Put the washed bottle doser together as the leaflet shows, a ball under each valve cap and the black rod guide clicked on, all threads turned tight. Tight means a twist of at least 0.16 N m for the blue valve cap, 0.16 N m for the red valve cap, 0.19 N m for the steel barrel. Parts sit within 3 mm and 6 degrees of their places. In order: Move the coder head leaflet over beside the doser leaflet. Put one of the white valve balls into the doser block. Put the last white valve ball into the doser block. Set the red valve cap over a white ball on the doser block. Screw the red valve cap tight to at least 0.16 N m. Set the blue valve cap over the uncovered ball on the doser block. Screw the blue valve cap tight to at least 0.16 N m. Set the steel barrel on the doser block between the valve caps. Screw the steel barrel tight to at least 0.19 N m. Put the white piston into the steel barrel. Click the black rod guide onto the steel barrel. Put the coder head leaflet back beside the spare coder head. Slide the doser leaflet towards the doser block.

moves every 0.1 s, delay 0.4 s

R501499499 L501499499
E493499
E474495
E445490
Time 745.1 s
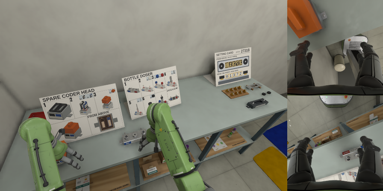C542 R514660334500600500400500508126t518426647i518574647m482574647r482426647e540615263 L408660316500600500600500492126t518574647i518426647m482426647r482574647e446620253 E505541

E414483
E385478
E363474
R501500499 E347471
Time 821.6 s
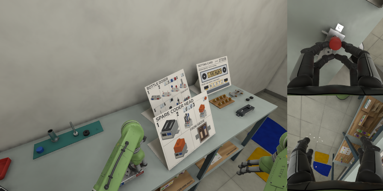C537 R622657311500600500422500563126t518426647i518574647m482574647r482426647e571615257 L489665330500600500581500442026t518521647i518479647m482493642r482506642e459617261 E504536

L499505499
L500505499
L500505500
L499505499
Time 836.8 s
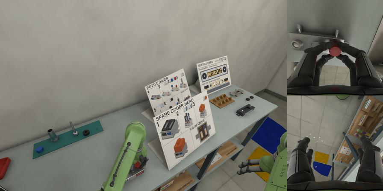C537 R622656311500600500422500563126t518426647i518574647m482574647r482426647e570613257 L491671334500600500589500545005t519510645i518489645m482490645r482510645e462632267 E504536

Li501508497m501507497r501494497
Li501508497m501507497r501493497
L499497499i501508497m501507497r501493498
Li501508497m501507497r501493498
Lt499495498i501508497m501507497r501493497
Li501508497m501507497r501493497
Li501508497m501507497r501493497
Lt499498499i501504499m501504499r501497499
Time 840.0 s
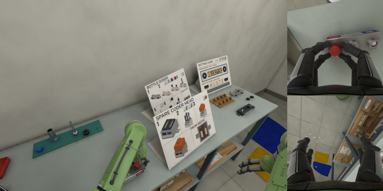C537 R622656311500600500422500563126t518426647i518574647m482574647r482426647e570612257 L491669335500600500414500449022t519519646i518481647m482481646r482518647e461619265 E504536

L499499499500448500500e500500500
L499499499501447500500e500500500
L499500499501447500500e500500500
L499500499500447500500e500500501
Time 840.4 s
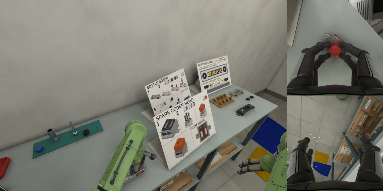C537 R622656311500600500422500563126t518426647i518574647m482574647r482426647e570612257 L491669334500600500467500406022t519519646i518481647m482481646r482518647e461619265 E504536

Re500499500 L499499499500447500500e500502501
L499499499500459500500
L500500499500480500500
hold
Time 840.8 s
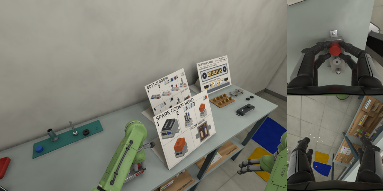C537 R622656311500600500422500563126t518426647i518574647m482574647r482426647e570612257 L491669335500600500553500415022t519519646i518481647m482481646r482518647e461619265 E504536

L499499499
hold
Lt500496500i500505500m500504500r500495500
hold
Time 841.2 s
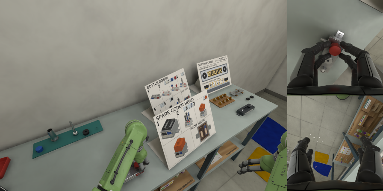C537 R622655311500600500422500563126t518426647i518574647m482574647r482426647e570612257 L492669334500600500581500441022t519519646i518481647m482481646r482518647e461618265 E504536

Lt500496500i500505500m500504500r500495500
L499500499501501499500t500496500i500505500m500504500r500496500
L499500499501513499500t500496501i500501500m500504501
L499499499500534500500t500499499i500505498m500503499r500496498
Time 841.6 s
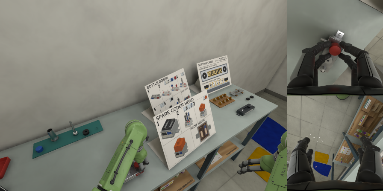C537 R622655311500600500422500563126t518426647i518574647m482574647r482426647e570612257 L491669334500600500581500441018t519517646i518483647m482483646r482516647e461618265 E504536

L499499499500549500500t499496497i500511495m500508496r500490495
L499500499500554500500t499492495i500517492m500512493r500485493
L500499499500554500500m500512494
L500498499500555500500i500514494
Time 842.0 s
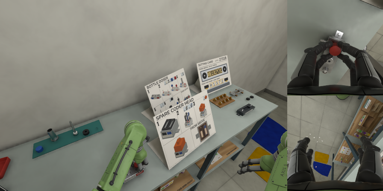C537 R622655311500600500422500563126t518426647i518574647m482574647r482426647e570612257 L491669335500600500571500429011t519512647i518486647m482487647r482513647e460619264 E504536

L500498499500555500500
L500498499500554500500
L500498499500554500500
L499498499500554500500
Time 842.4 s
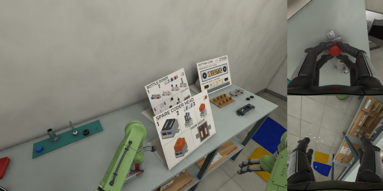C537 R622655311500600500422500563126t518426647i518574647m482574647r482426647e570612257 L491669334500600500488500401006t519511645i518489646m482490645r482510645e461623265 E504536

L499498499500554500500
L499498499500554500500
L499498499500554500500e501501500
L499498499500555500500
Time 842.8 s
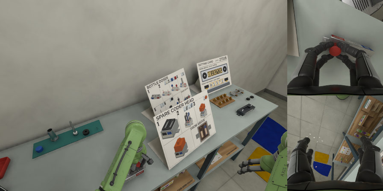C537 R622655311500600500422500563126t518426647i518574647m482574647r482426647e570612257 L491669334500600500419500441006t519511645i518489646m482490645r482510645e461626266 E504536

L499498499500554500500e500500501
L499498499500554500500
L499498499500554500500e500500501
L499498499500554500500e500498500
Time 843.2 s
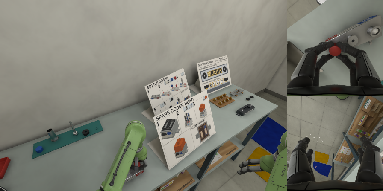C537 R622656311500600500422500563126t518426647i518574647m482574647r482426647e570612257 L491670334500600500402500519006t519511645i518489646m482490645r482510645e461629267 E504536

Re500501501 L499498499501555500500e500497499
L499498499500555499500
L499498499500554500500
L499498499500554500500
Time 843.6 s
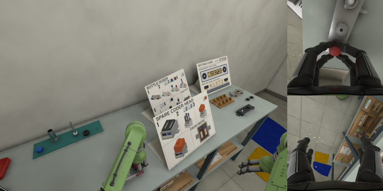C537 R622657311500600500422500563126t518426647i518574647m482574647r482426647e570613257 L491671334500600500438500579006t519511645i518489646m482490645r482510645e461630267 E504536

L499498499500554500500
L499498499500554500500
L499498499501554500500
L499498499500555499500
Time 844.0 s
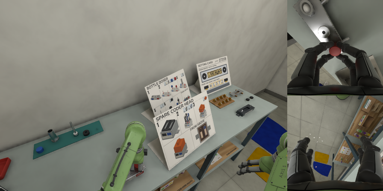C537 R622657311500600500422500563126t518426647i518574647m482574647r482426647e570613257 L491671334500600500516500599006t519511645i518489646m482490645r482510645e462631267 E504536

L499498499500542500500
L499498499500520500500
hold
hold
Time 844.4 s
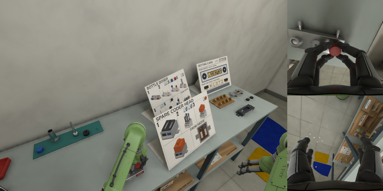C537 R622657311500600500422500563126t518426647i518574647m482574647r482426647e570613257 L491671334500600500588500547006t519511645i518489646m482490645r482510645e462635268 E504536

Lt500495498i500510496m500508497r500490496
Lt500498499i500504499m500503499r500497499
L499498499500499500500t500501500i500499500m500499500r500501500
L499498499500495500500t500501500i500499500m500499500r500501500
L499498499500477500500t500502500i500499500m500498500r500501500
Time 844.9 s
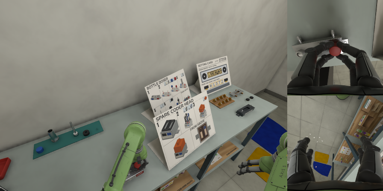C537 R622657311500600500422500563126t518426647i518574647m482574647r482426647e570613257 L491671334500600500595500531006t519511645i518489646m482490645r482510645e462636268 E504536

L499499499500458500500i500498499m500498499r500502499
L499499499500450500500t500502499i500497499m500498499r500503499
L499499499500448500500
L499499499501448500500t500501500i500498500r500502500
L499500499501448500500t500499500
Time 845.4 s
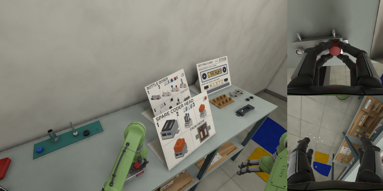C537 R622657311500600500422500563126t518426647i518574647m482574647r482426647e570613257 L491671334500600500589500545010t519513645i518487646m482487645r482512646e462635268 E504536

L499500499500448500500t500499500i500500501r500500501
L499499499500448500500t500501501i500498501m500499501r500502501
L499499499500448499500
L499500499500448499500i500499500
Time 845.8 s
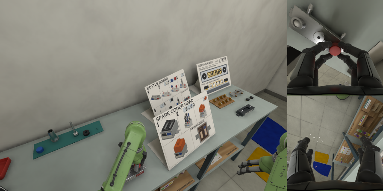C537 R622657311500600500422500563126t518426647i518574647m482574647r482426647e570613257 L491671335500600500533500595015t519515644i518484645m482485645r482515645e462631267 E504536

L499500499500447500500t499502501i500499500m500498501r500502500
L499500499500448500500i500499500
L500499499500448500500t500502501m500498501
L499499499500448500500i500499500
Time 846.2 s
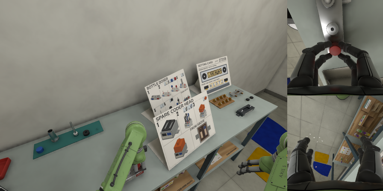C537 R622657311500600500422500563126t518426647i518574647m482574647r482426647e570613257 L491671335500600500447500585017t519516645i518483646m482484645r482517646e461625266 E504536

L499499499500448500500t500501500m500499500
L499499499500448499500t500501500m500499500e500497500
L499499499500448500500
L499500499500448500500
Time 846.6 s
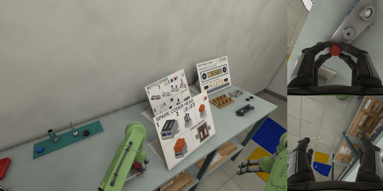C537 R622657311500600500422500563126t518426647i518574647m482574647r482426647e570613257 L491671335500600500405500531020t518517646i518482646m482483646r482518646e461622265 E504536

L499499500501448500500
L499499499501448500500
L499499499500448499500
L499499499500448499500
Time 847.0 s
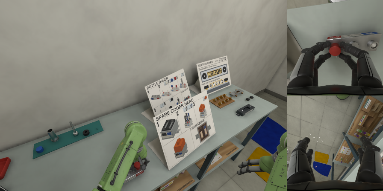C537 R622656311500600500422500563126t518426647i518574647m482574647r482426647e570613257 L491670335500600500416500446021t519519647i518481646m482481646r482518646e460617265 E504536

L499499499500447500500
L499500499500448500500
L499500499500448500500
L499499499500447500500
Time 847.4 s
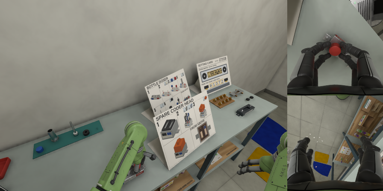C537 R622656311500600500422500563126t518426647i518574647m482574647r482426647e570613257 L491670335500600500469500405022t519519647i518481646m482481646r482518646e460614264 E504536

L500499499500448500500
L500499499501452500500
L499499499501470500500
L499500499500489500500
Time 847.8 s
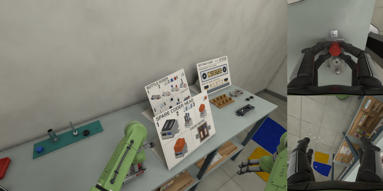C537 R622656311500600500422500563126t518426647i518574647m482574647r482426647e570613257 L491670335500600500546500411022t519519647i518481646m482481646r482518646e460613264 E504536

L499500499
hold
hold
hold
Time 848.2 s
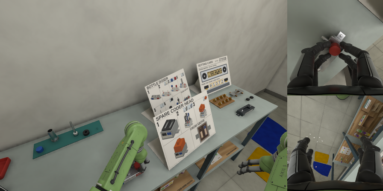C537 R622656311500600500422500563126t518426647i518574647m482574647r482426647e570613257 L491670335500600500590500457022t519519647i518481646m482481646r482518646e460613264 E504536

hold
L499500499
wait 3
Lt500495500i500504500m500505500r500496500e500504501
hold
L499500499500501500500t500495500i500505500m500505500
L499500499500504500500t500495500i500505500m500505500r500496500
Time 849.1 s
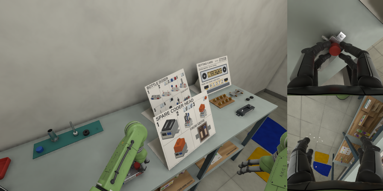C537 R622656311500600500422500563126t518426647i518574647m482574647r482426647e570613257 L491671334500600500591500459022t519519647i518481646m482481646r482518646e460613264 E504536

L499500499500521500500i500505500
L499500499500540500500t500501500i500499500m500500499r500496501
L499500499500549500500t500494497i500509496m500509496r500492497
L499499499500550500500t500484492i500524488m500523489r500478489
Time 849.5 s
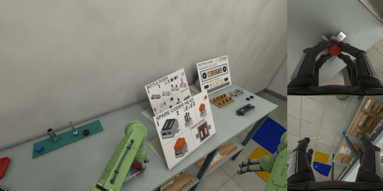C537 R622656311500600500422500563126t518426647i518574647m482574647r482426647e570612257 L491670335500600500591500458012t519513647i518485647m482486647r482515646e460613264 E504536

L499499500500549499500t500476487i500534480m500533481r500469481
L499499500500550499500t499480489i500530482m500528483r500473483
L500498499500550500500t498483491i500527485m500525486r500476487
L500498498500550500500t498485493i500524488m500521489r500479489
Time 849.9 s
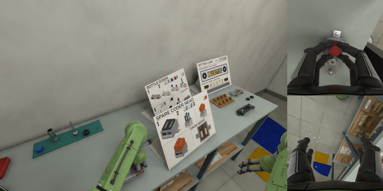C537 R622656311500600500422500563126t518426647i518574647m482574647r482426647e570612257 L491670334499600500544500410005t519509645i518489646m482490645r482510646e460616264 E504536

L500498498500550500500t498487494i500522489m500519490r500481490
L500498498500550500500t498488494i500520490m500517491r500483491
L500498498500550500500t498490495i500518492m500514493r500486493
L500498498500549500500t498491496i500516493m500512494r500488494
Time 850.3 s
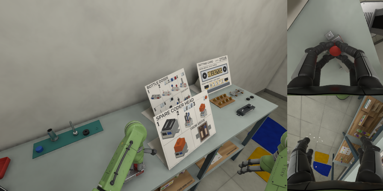C537 R622656311500600500422500563126t518426647i518574647m482574647r482426647e570612257 L491670335500600500470500404002t521507645i518489645m482494645r482508645e461620264 E504536

L499498498500549500500t498492497i500515494m500511495r500489495
L499498498500550500500t498493497i500514494m500510495r500490496
L499498498500550501500t498493497i500513495m500509496r500491496
L499499498500550501500t498494497i500511495m500507496r500493496
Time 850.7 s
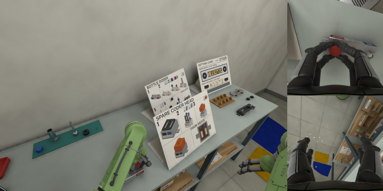C537 R622656311500600500422500563126t518426647i518574647m482574647r482426647e570612257 L491670334500600500413500450003t521508645i518489646m482493645r482509645e461623265 E504536

L499499498500550500500t498495498i500510496m500506497r500494497
L498499499500550500500i500509496
L498499499500550500500i500510496
L498499499500549500500t498494497m500507497r500493497
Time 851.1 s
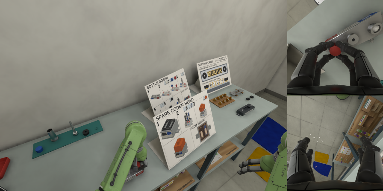C537 R622656311500600500422500563126t518426647i518574647m482574647r482426647e570612257 L491670334500600500403500523004t520509646i518489646m482493645r482510645e461626266 E504536

L498499499500545500500e500501500
L498499499501540500500
L498499499501535500500i500512495m500508496r500491496
Re500501501 L498498499500530500500t498494497i500513495m500509496e500498501
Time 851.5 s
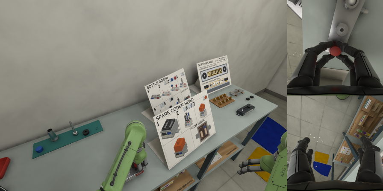C537 R622656311500600500422500563126t518426647i518574647m482574647r482426647e570612257 L491670335500600500437500578005t520509646i518488646m482492645r482510645e461628267 E504536

L498498500500525500500t498493498i500514495m500509496r500489496
L498498500500521500500t498494498
L498498500501520500500i500513495m500507497r500491497
L498498500501520500500t497499499i500510496m500503498r500494498
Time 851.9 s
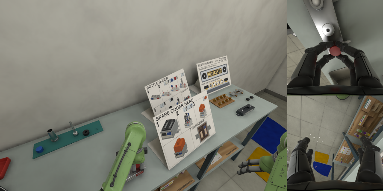C537 R622657311500600500422500563126t518426647i518574647m482574647r482426647e570613257 L491671334500600500490500600003t521507645i518488646m482494645r482510645e461631267 E504536

L498498500500520500500t497501500i500508497m500499500r500497499
L498498501500520500500t496503501i500506498m500497501r500499500
L498498501500520500500t496504501i500505498m500495501r500500499
L498497500501520500500t496505502m500494502r500501500
